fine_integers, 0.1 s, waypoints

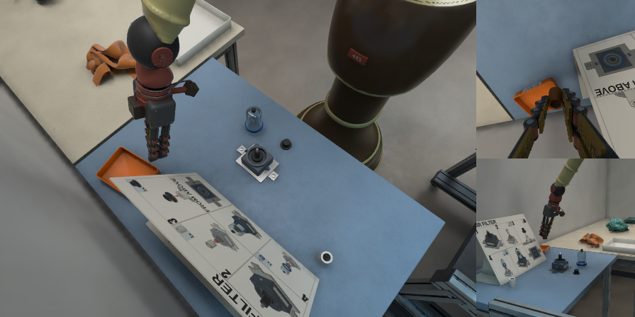R 813 -162 146, 35 -6 -93, 18 98 1, 26. Base. Camera 847 224 717, -25 -35 -90, -72 69 -6
81274,-16168,14624,2479,27635,-383,2576,0,0,0

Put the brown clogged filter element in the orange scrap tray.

87538,-21133,13849,3283,27458,-562,0,52,0,0
